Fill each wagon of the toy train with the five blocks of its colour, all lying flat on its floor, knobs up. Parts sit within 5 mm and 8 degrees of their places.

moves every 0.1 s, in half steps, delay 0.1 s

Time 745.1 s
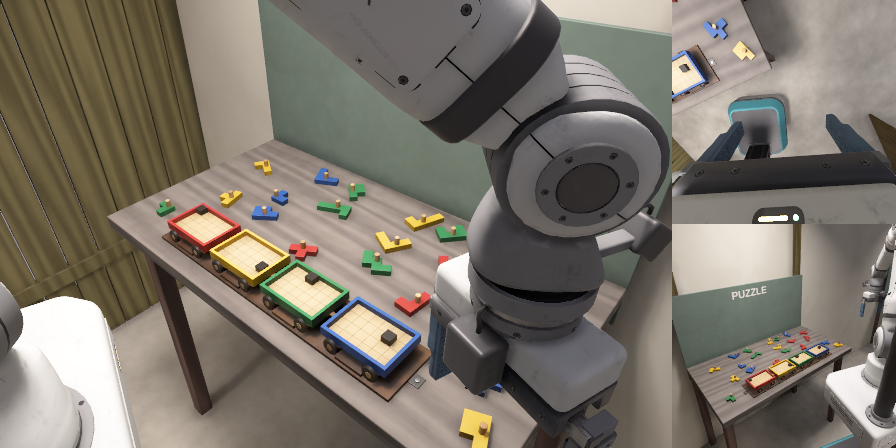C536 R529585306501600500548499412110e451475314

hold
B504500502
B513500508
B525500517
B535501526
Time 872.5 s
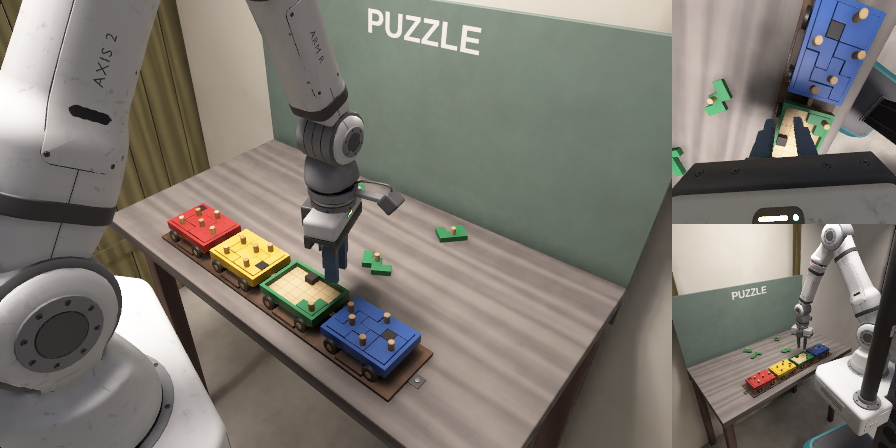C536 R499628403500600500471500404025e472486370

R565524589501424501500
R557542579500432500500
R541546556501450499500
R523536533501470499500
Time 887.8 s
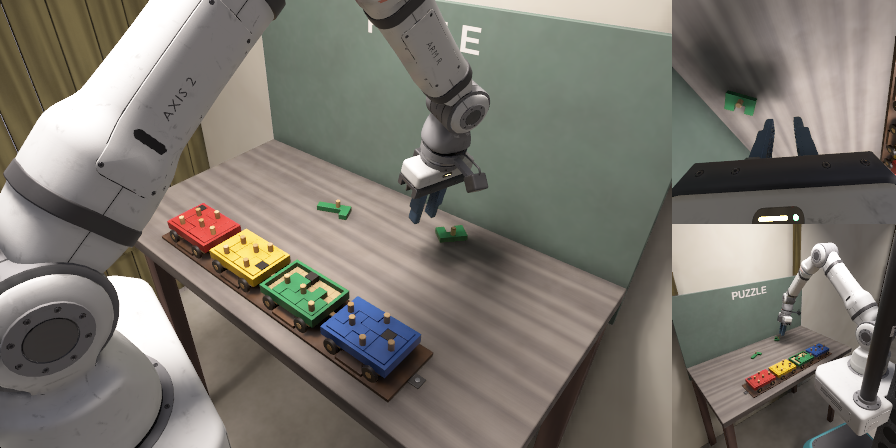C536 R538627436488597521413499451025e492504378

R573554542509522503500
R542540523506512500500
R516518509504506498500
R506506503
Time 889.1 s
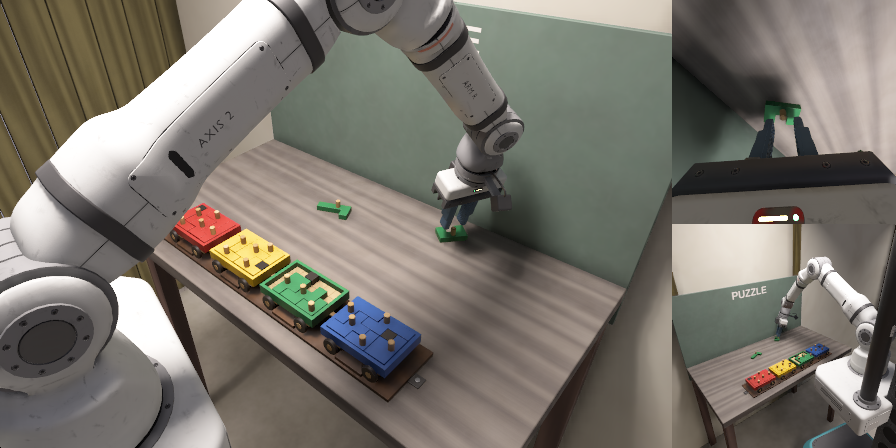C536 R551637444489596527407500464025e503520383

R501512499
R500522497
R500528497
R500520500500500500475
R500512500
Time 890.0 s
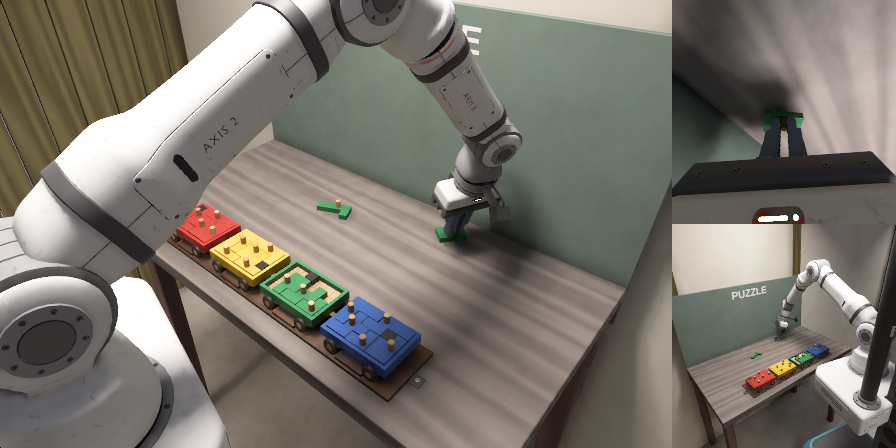C536 R551641444489596527407500464008e504522384

R499500499
R499484499500498500500
R494464497500494500500
R483432489500480500500
R465414475500462500500
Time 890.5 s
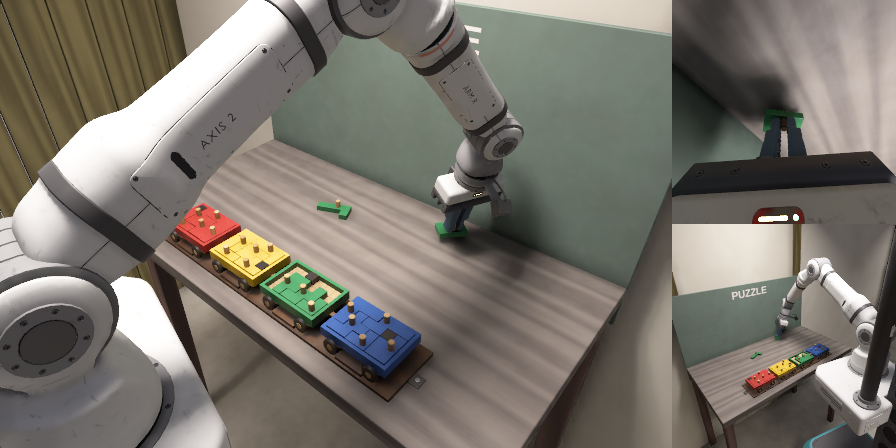C536 R551637443489596527408500461008e504520383

R444424458500436500500
R428452445500418500500
R418480438499406501500
R415492439499404501500
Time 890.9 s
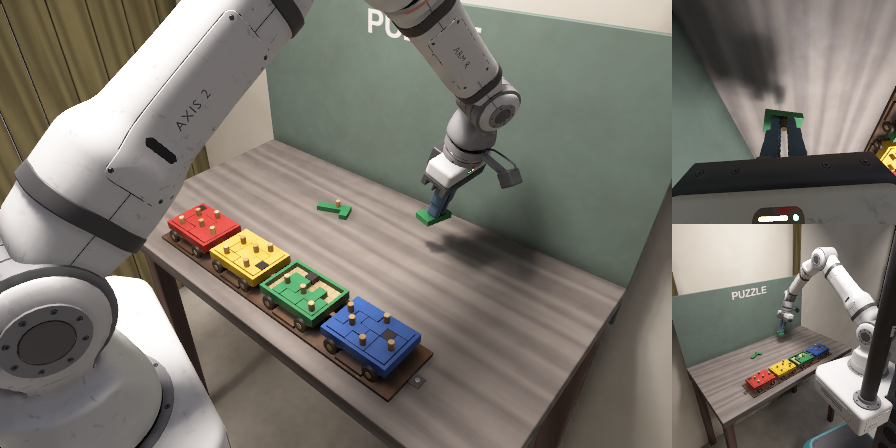C536 R537624433477596518441501419008e496507377

R414498437499402501500
R414500437499404501500
R414500437499404501500
R415500436499404501500
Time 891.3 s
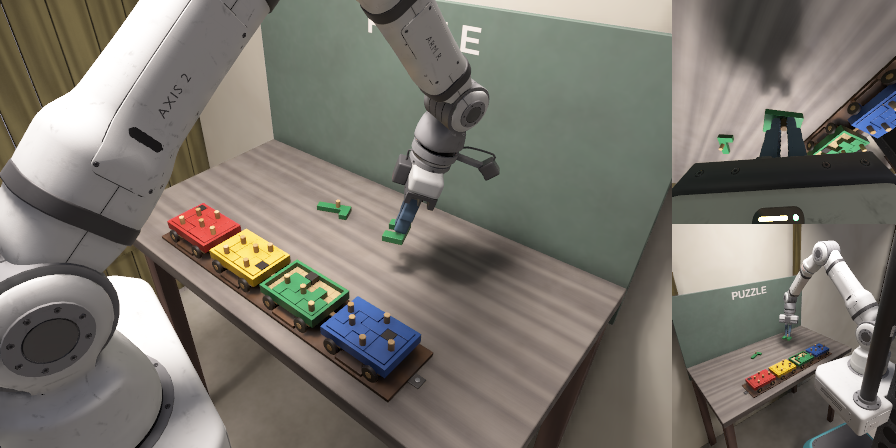C536 R522624422471596502495500400008e491502377

R415500436500402500500
R415500436500404500500
R416500437500406500500
R421500441499410501500
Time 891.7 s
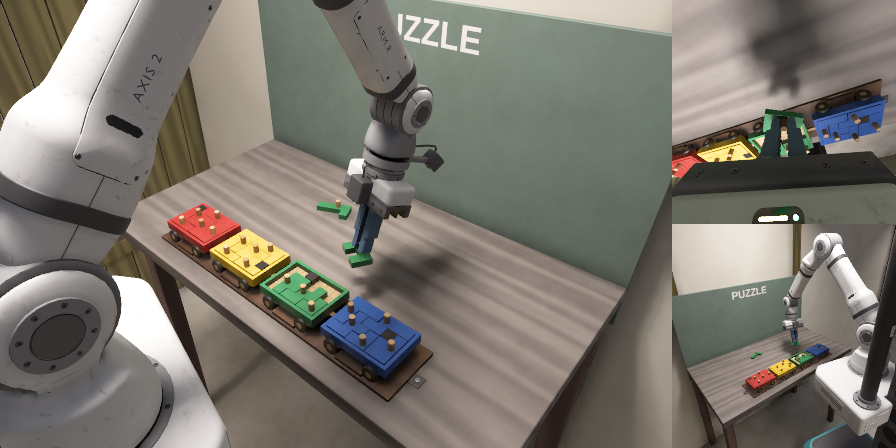C536 R506624409477596483558500419008e482495376

R437500454499426501500
R455500469499448501500
R477506484500474500500
R493512493500490500500
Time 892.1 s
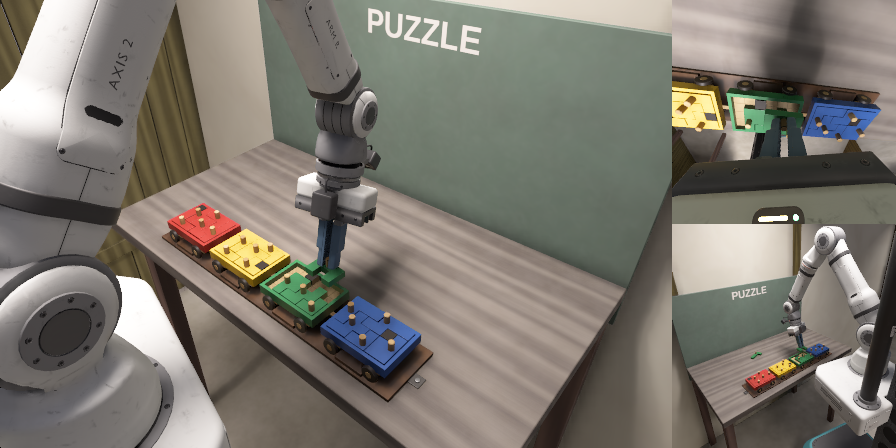C536 R494624400487596474589500455008e472489376

R499512499
R500508500
hold
hold
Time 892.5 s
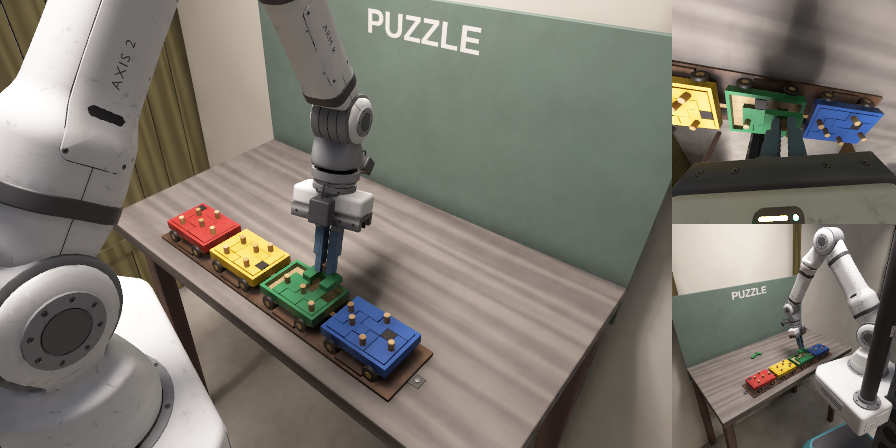C536 R494626400487596474589500455008e472490377

hold
hold
hold
R503498500
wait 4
R499504499
R497508497
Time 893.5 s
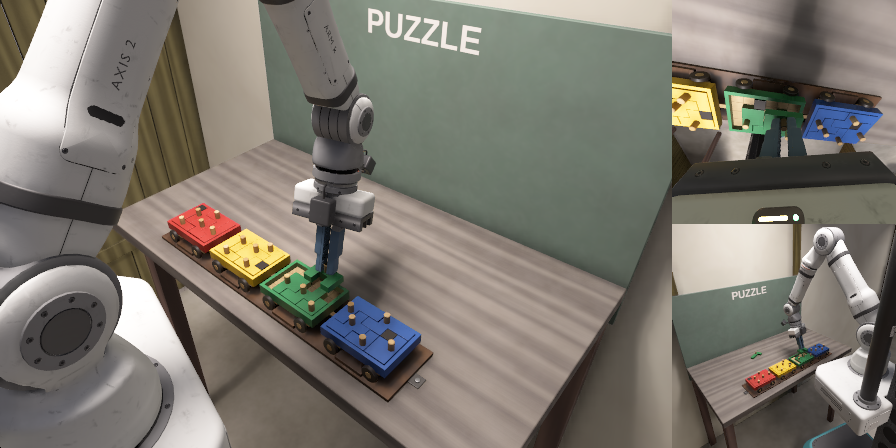C536 R494626400487596474589500455008e473490377

R499512499
R500512500
R500512500
R499512499
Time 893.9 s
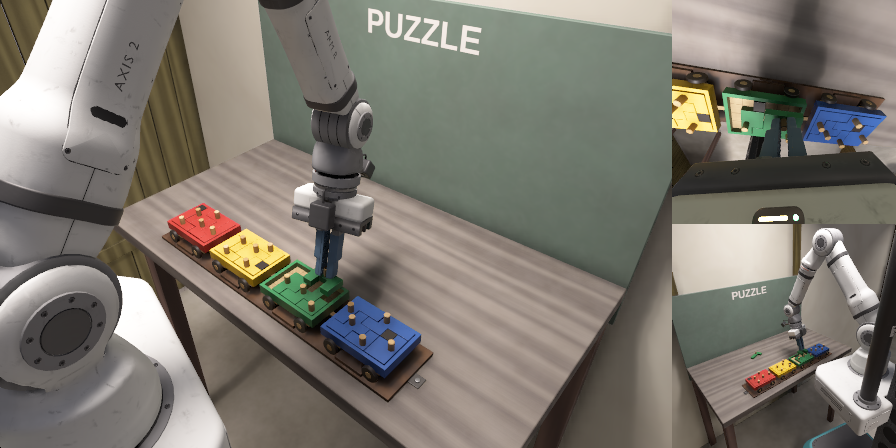C536 R494628400487596474589500455008e473491378

R499512499
R500512500
R500512500
R500512500
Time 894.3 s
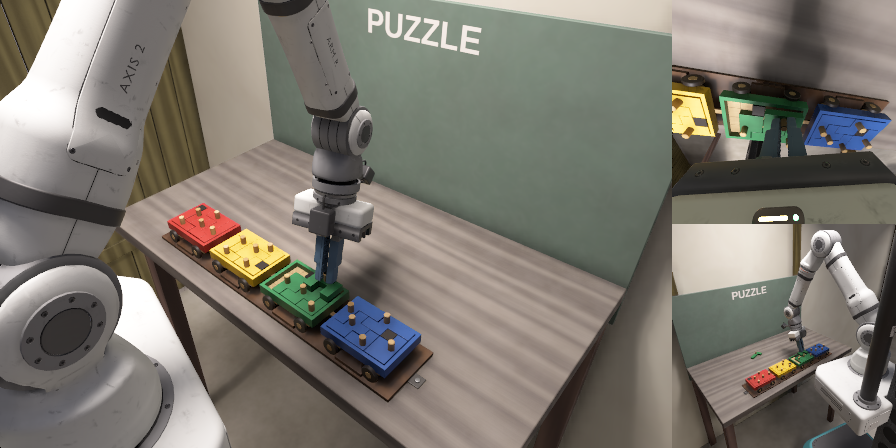C536 R494630400487596474589500455008e474493379

R501510499500502500500
R500508500
R500506500500500500510
R500504500500500500508
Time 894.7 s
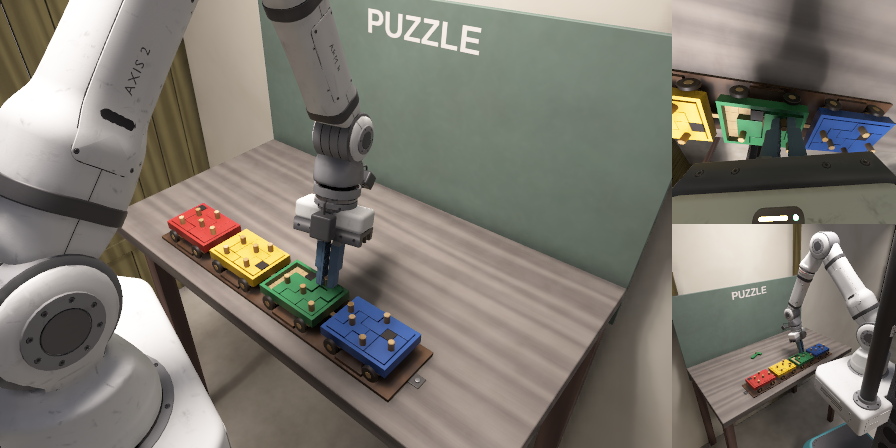C536 R494633400487596474589500454008e476494380

hold
R500498500500500500500
hold
hold
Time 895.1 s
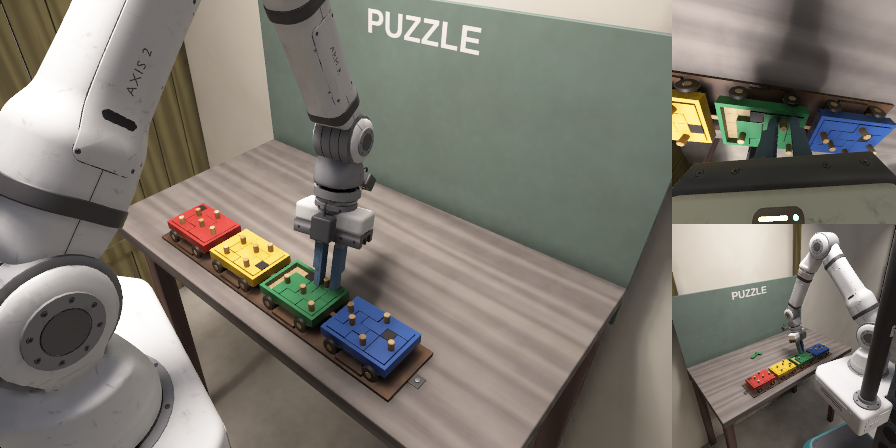C536 R494633400487596474589500454016e476494381

R500500500
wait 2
R500484500
R501470501
R500470514503500500500
R502482535504502498509
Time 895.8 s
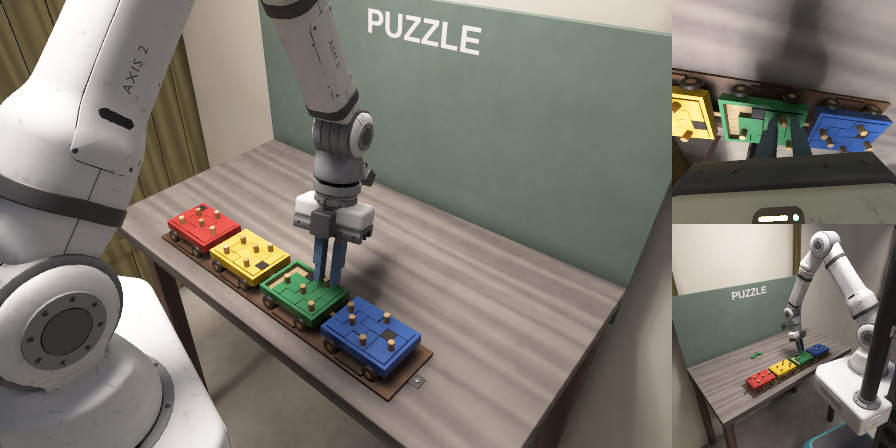C536 R494629400487596474589500455016e474492378

R505492571507504496500
R508498602511506494500
R509500621513506493500
R509500630514506491500
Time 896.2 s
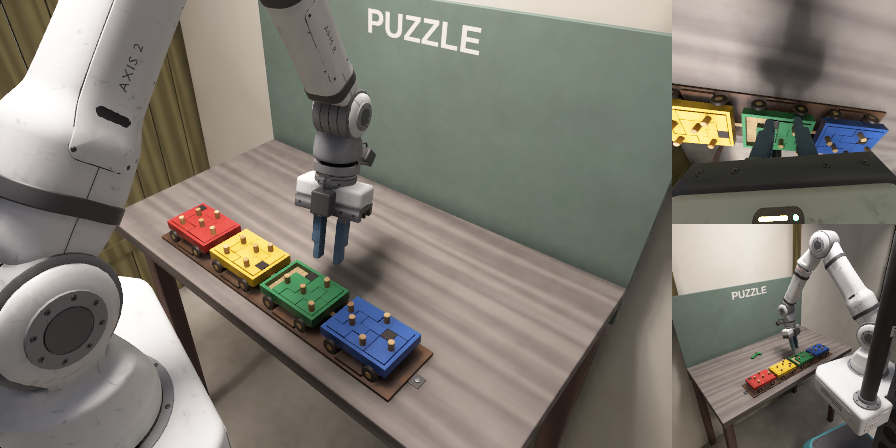C536 R495628416489597480588500452025e472495384

R508500631514506491500
R509500630515506493500
R509504630515506493500
R510508628515506493500
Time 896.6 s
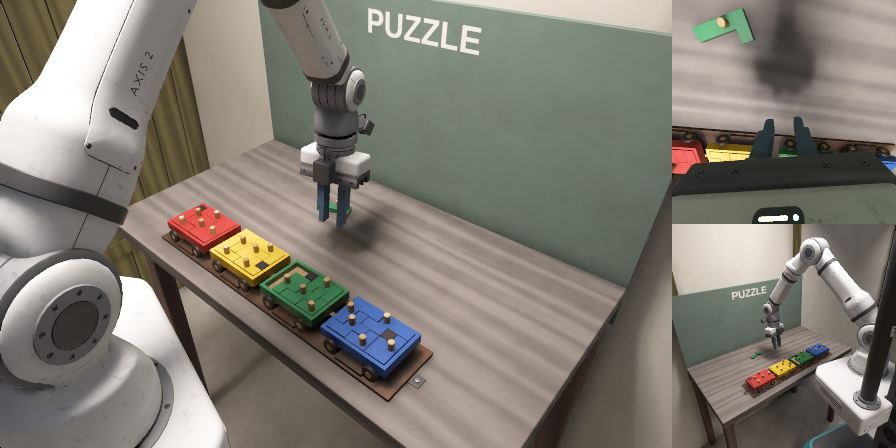C536 R496628438493599488586500449025e470500391

R507526623514506491500
R508542610513506493500
R506546578510504493500
R504536545
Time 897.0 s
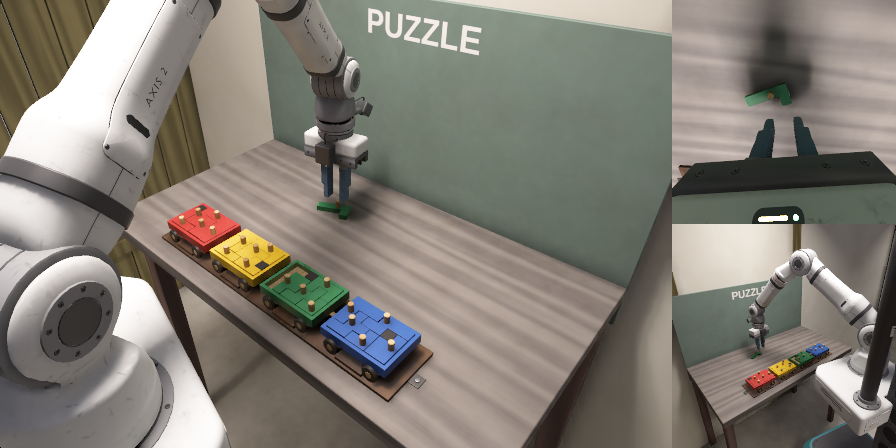C536 R498634465499600498584500445025e470514404

R502520518504502498500
hold
hold
hold
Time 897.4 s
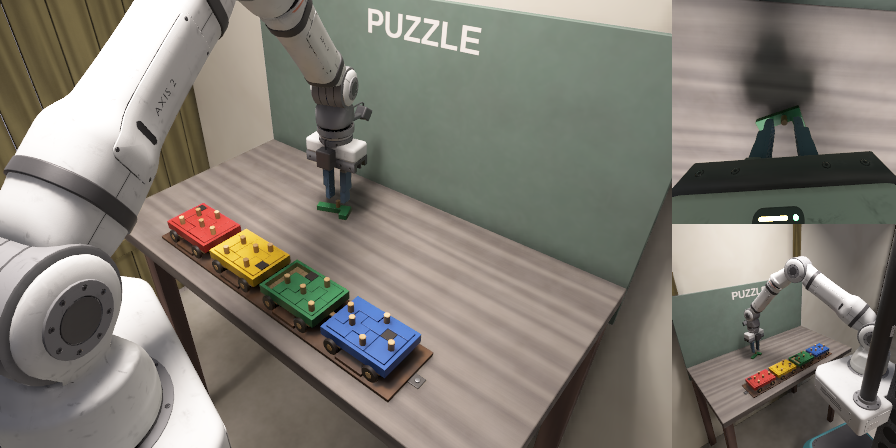C536 R498637469500600500583500444025e470516405

hold
R500510500
R501520501
R501526501
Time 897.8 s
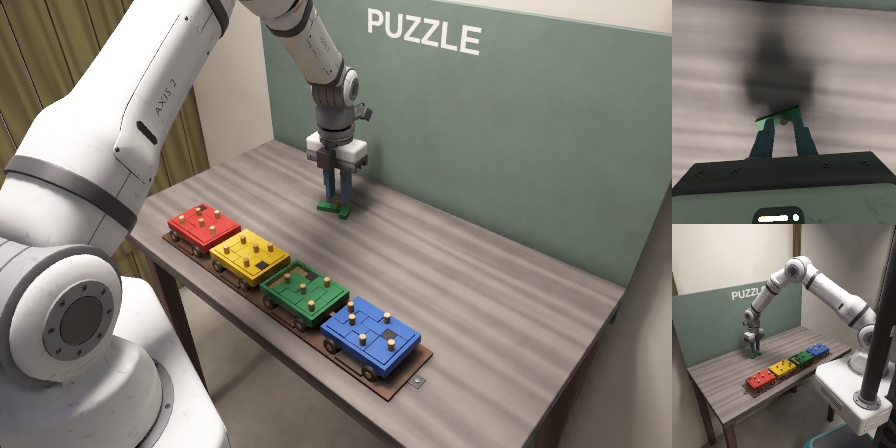C536 R498638469500600500583500444025e470516405

R500520500500500500475
R499512499
hold
R500500500
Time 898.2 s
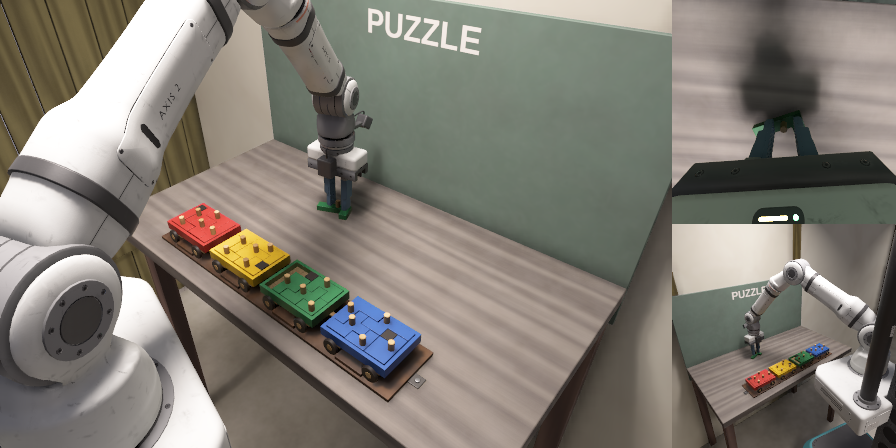C536 R498642469500600500583500444020e471519407

hold
hold
R500496500
R500482500
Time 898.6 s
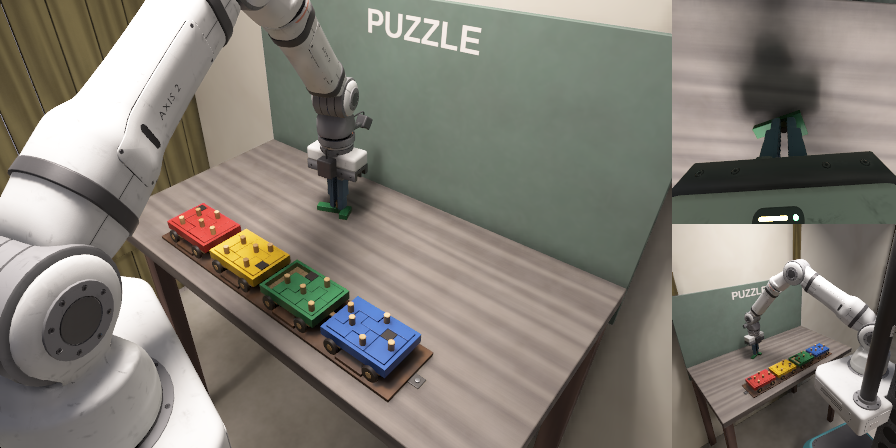C536 R498642469500600500583500444008e471519407

R497462494500496500500
R491432475500486500500
R482416450500472500500
R472426419500454500500
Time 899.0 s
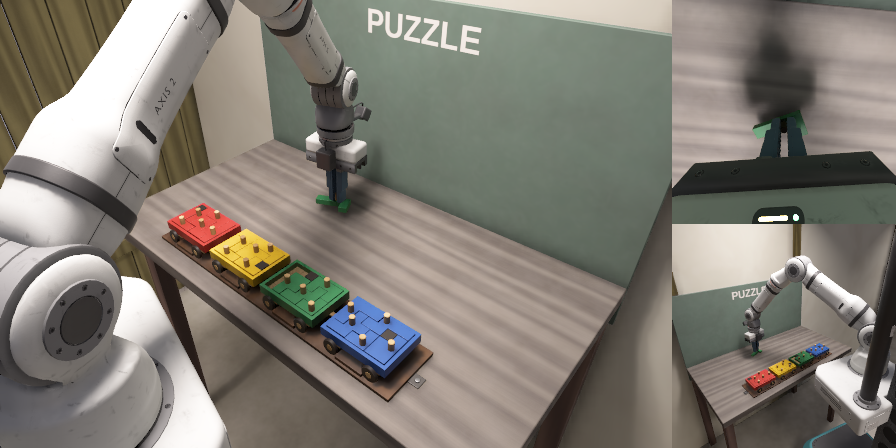C536 R497633466500600500586500449008e468509401

R465454395500442500500
R459480381500434500500
R457492377499432501500
R457498377497432500500
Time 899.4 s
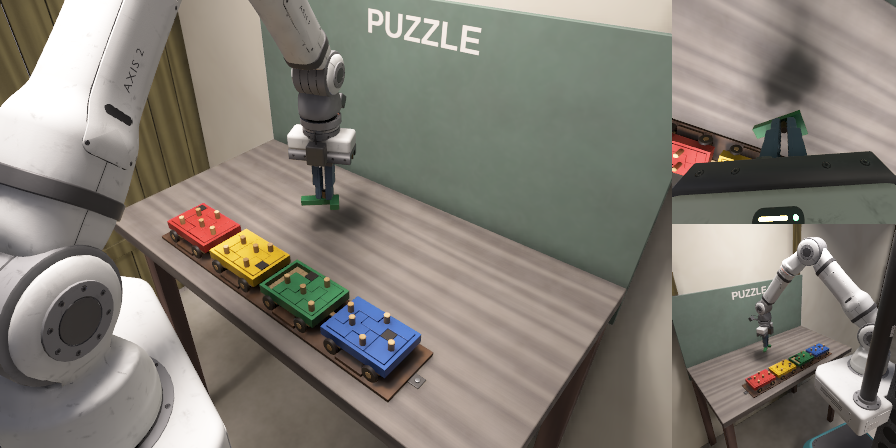C536 R490624445500600501599500487008e464494387

R459500378497434500500
R459500381500434500500
R460500388500436500500
R468500409500448500500
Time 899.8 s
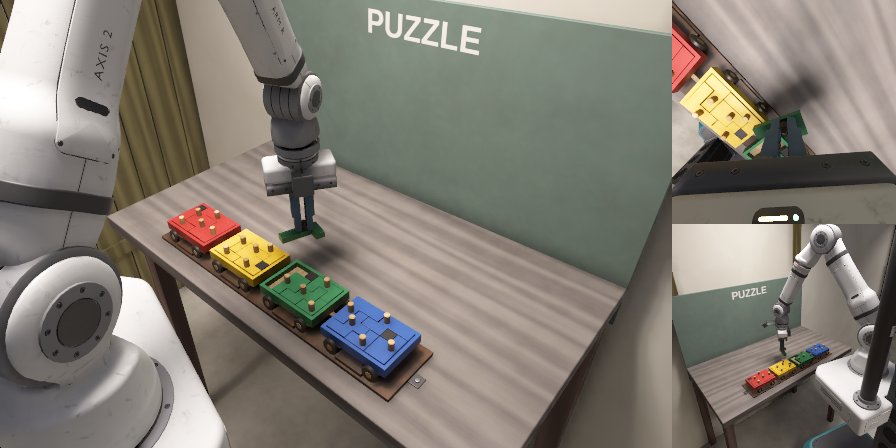C536 R483624424500600500596500528008e461487379

R477500437499464501500
R488506466499480501500
R495512487
R500514500
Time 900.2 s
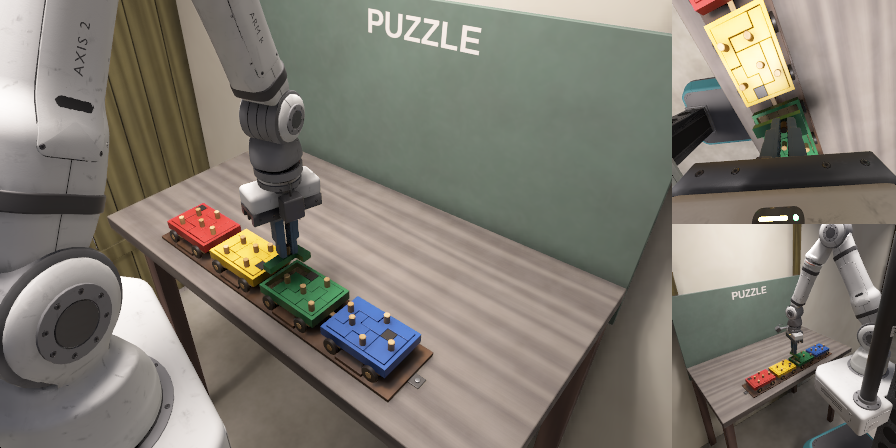C536 R478625410500600500585500553008e459483372

R501508501
hold
hold
R500500500
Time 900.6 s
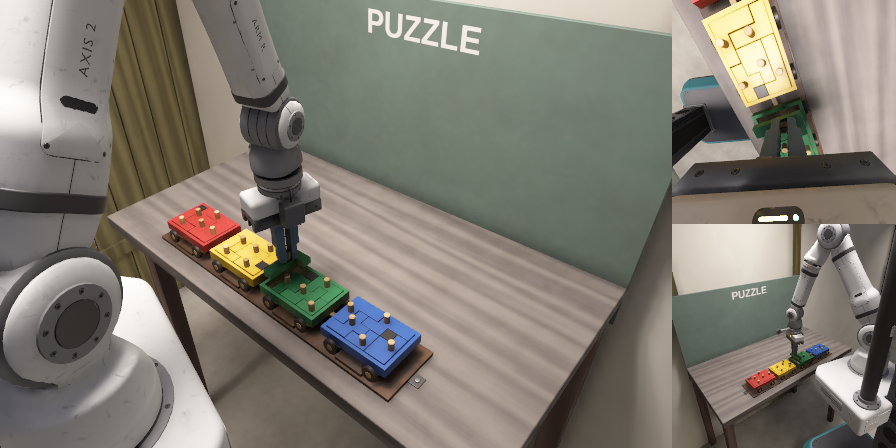C536 R478627410500600500584500554008e460484374

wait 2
R500502500
R499506501
R499508501
R500510500
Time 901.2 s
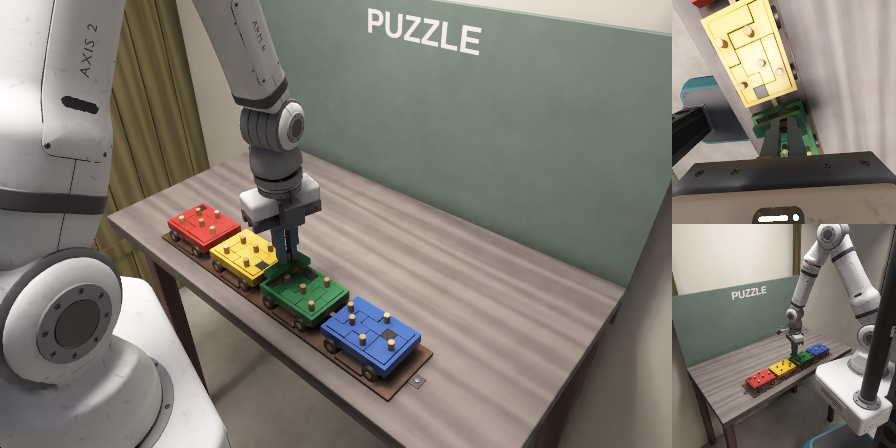C536 R478627410500600500584500554008e460484374

R500512500
R500512500
R500512500
R500512500
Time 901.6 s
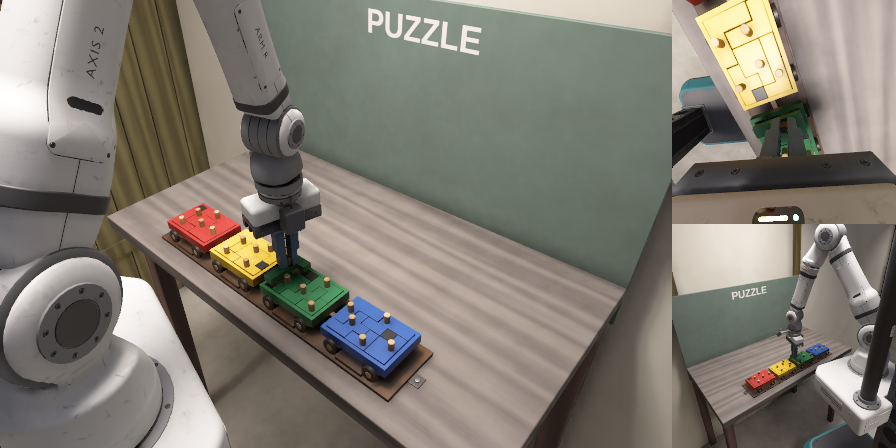C536 R478630410500600500584500554008e461486377

R500512500
R500512500
R500512500
R500510500
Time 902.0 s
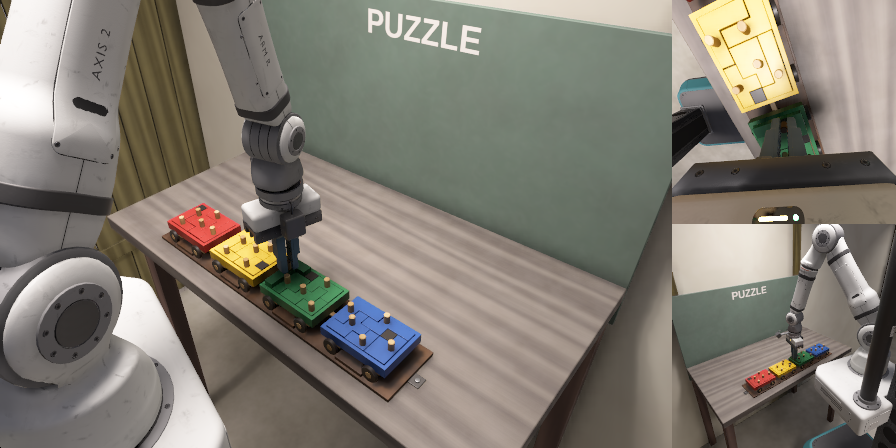C536 R478632410500600500584500554008e462487378

R500508500
R500506500500500500510
R500502500500500500508
R500500500
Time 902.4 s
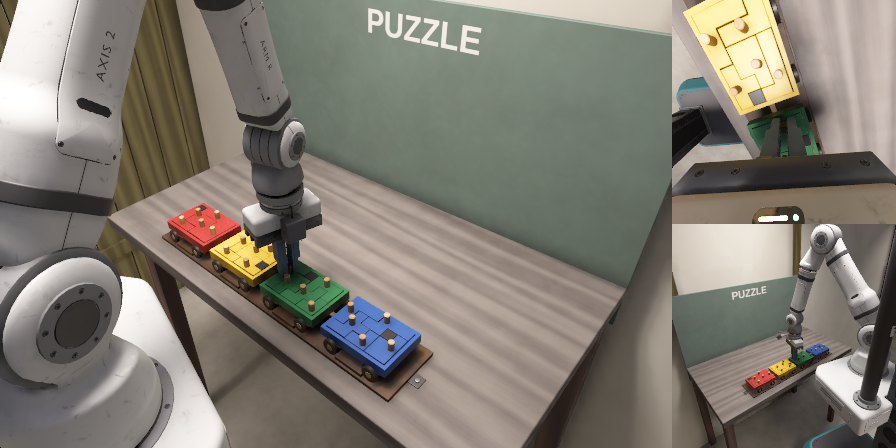C536 R478634410500600500584500554012e463488380

hold
hold
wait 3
R500482500
R499458499
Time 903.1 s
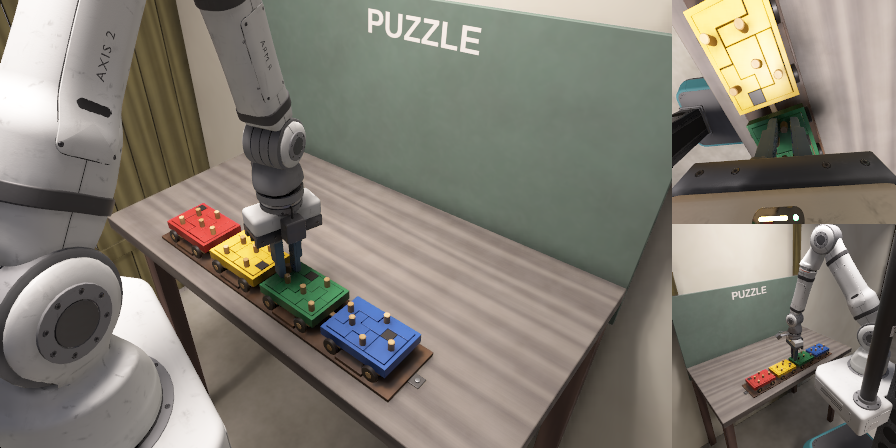C536 R478634410500600500584500554016e463488380

R497420494
R493392487500500500540
R487376473500500500540
R479378461500500500540
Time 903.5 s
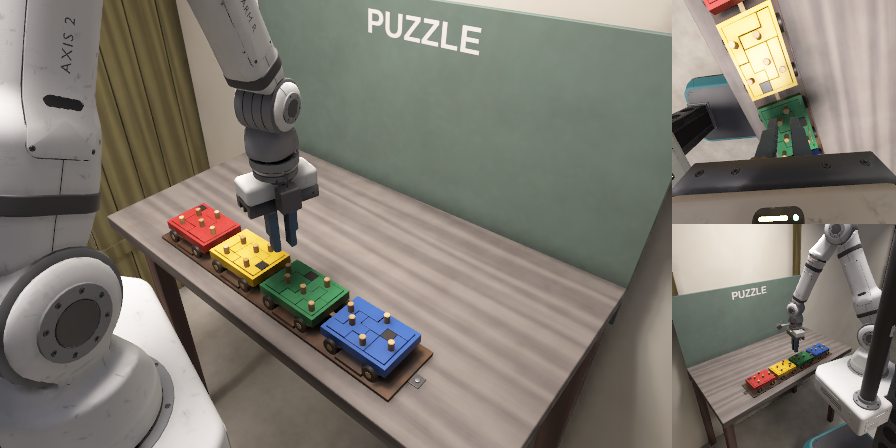C536 R477614407500600500584500554016e453477362

R481404462500500500540
R485436472500500500534
R493472485
hold
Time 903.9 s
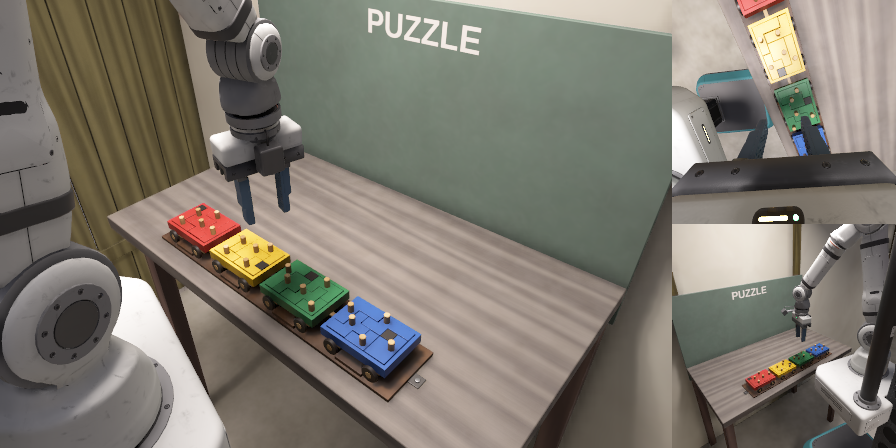C536 R474599402500600501584499554048e446472347

hold
hold
hold
R500498500
hold
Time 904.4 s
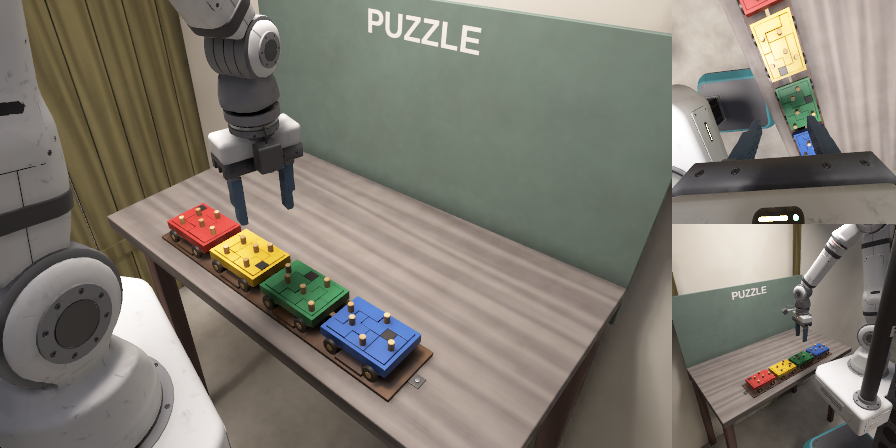C536 R474599401500600501584500554060e445471345

hold
hold
hold
hold
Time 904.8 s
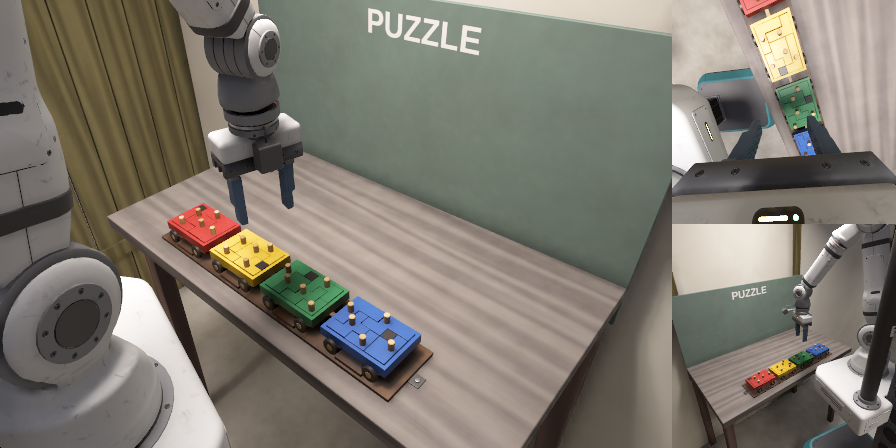C536 R474599401500600501584500554060e445471345

hold
hold
hold
hold
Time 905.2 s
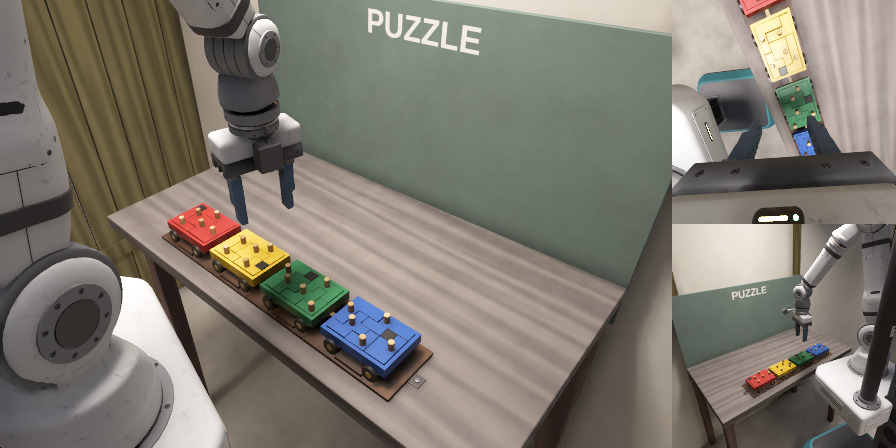C536 R474599401500600501584500554060e445471345

done
